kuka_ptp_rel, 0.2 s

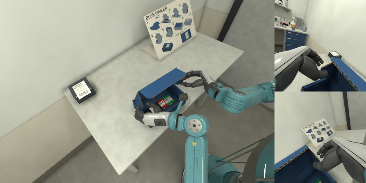R joints 30 17 -55 119 -35 -98 138, 511 -114 170, 83 29 -47, 33 -94 0, 26, tips 15 26 124, 21 67 125, 4 67 125. L joints 30 13 -45 110 -32 -86 131, 565 117 173, 82 -33 -47, -37 -93 0, 27, tips 15 -26 124, 21 -68 125, 4 -68 125. Torso joints 359. Base. Camera 366 301 675, 45 -36 -82, -73 -68 -10

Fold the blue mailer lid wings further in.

R: PTP_REL {A1 1.19, A2 -2.80, A3 0.95, A4 -5.92, A5 -1.21, A6 0.45, A7 1.70}
R: GRIP(16.9)
R: SET_thumb({thumb_x 0.1, thumb_y 1.1, thumb_z 0.0})
R: SET_index({index_x 0.0, index_y -1.3, index_z 0.1})
R: SET_middle({middle_x 0.0, middle_y -1.3, middle_z 0.1})
L: PTP_REL {A1 1.21, A2 0.24, A3 0.39, A4 -3.88, A5 2.50, A6 5.49, A7 -0.11}
L: GRIP(19.0)
L: SET_thumb({thumb_x 0.1, thumb_y -1.0, thumb_z 0.0})
L: SET_index({index_x 0.0, index_y 1.3, index_z 0.0})
L: SET_middle({middle_x 0.0, middle_y 1.4, middle_z 0.0})
